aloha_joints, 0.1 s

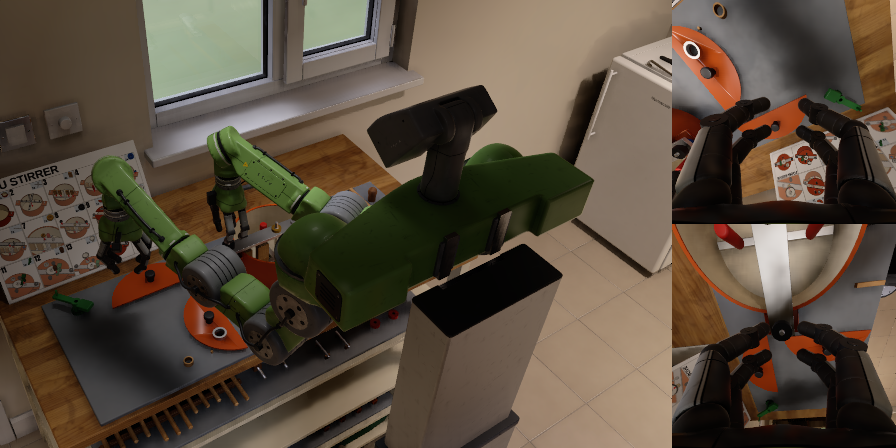R joints -29 47 23 41 121 146 -25, 601 88 186, 0 0 -100, -100 8 0, 30, tips 18 -23 147, 18 23 147, -18 23 147, -18 -23 147. L joints 16 27 59 28 119 150 -17, 603 350 203, 0 0 -100, 49 87 0, 30, tips 18 23 146, 18 -23 147, -18 -23 146, -18 23 147. Torso joints 726. Base. Camera -585 689 1367, 60 -47 -65, -57 -82 7
[0.285, 0.471, 1.030, 0.485, 2.070, 2.614, -0.295, 0.24, 0.018, 0.023, 0.146, 0.018, -0.023, 0.147, -0.018, -0.023, 0.146, -0.018, 0.023, 0.147, -0.503, 0.828, 0.408, 0.722, 2.115, 2.553, -0.440, 0.24, 0.018, -0.023, 0.147, 0.018, 0.023, 0.147, -0.018, 0.023, 0.147, -0.018, -0.023, 0.147, 0.726, 0.000, 0.000, 0.000]

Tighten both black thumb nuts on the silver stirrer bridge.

[0.287, 0.471, 1.032, 0.481, 2.069, 2.616, -0.298, 0.24, 0.018, 0.023, 0.147, 0.018, -0.024, 0.147, -0.018, -0.023, 0.146, -0.018, 0.024, 0.146, -0.504, 0.828, 0.394, 0.727, 2.126, 2.538, -0.427, 0.23, 0.019, -0.023, 0.147, 0.018, 0.023, 0.147, -0.018, 0.023, 0.147, -0.018, -0.024, 0.147, 0.726, 0.000, 0.000, 0.000]
